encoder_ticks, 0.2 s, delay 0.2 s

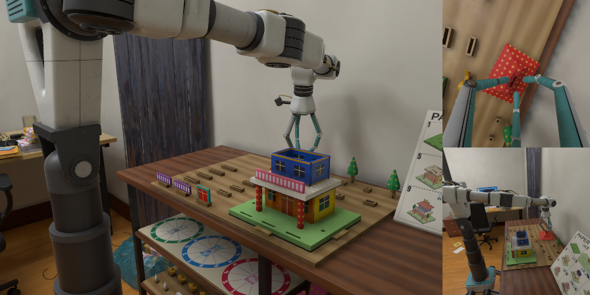R joints 79 6 -93 28 -87 69 -150, 750 -17 92, 12 12 -99, 98 -16 10, 36, tips 0 -24 199, 21 12 199, -21 12 199. Torso joints 456. Base. Camera -213 -733 432, 63 74 -26, 75 -65 -4
2949,2120,986,2365,1056,2832,337,36,0,-24,199,21,12,199,-21,12,199,456,0,0,2048

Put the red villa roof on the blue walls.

2934,2109,984,2344,1052,2815,328,35,0,-24,199,21,12,199,-21,12,199,456,0,0,2048
